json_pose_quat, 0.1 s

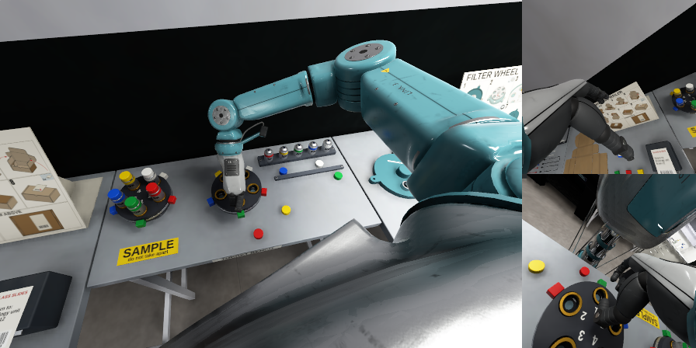R 371 -131 101, 1 0 -100, -87 49 -1, 25, tips 16 19 106, 16 75 108, 7 43 74. L 446 351 529, 0 0 -100, -100 0 0, 96, tips 15 12 123, 21 -106 124, 4 -106 125. Base. Head -31 54. Camera 105 -38 588, 51 -31 -81, -52 -85 0
{"right": {"position": [0.371, -0.131, 0.101], "rotation": [0.004, -0.506, 0.863, -0.001], "gripper": 0.025, "thumb": [0.016, 0.019, 0.106], "index": [0.016, 0.075, 0.108], "middle": [0.007, 0.043, 0.074]}, "left": {"position": [0.446, 0.351, 0.529], "rotation": [0.001, 0.707, -0.707, 0.000], "gripper": 0.096, "thumb": [0.015, 0.012, 0.123], "index": [0.021, -0.106, 0.124], "middle": [0.004, -0.106, 0.125]}, "base": [0.000, 0.000, 0.000], "head": [-0.546, 0.939]}

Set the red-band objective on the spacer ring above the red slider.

{"right": {"position": [0.371, -0.131, 0.107], "rotation": [0.003, -0.506, 0.862, 0.000]}, "head": [-0.543, 0.938]}
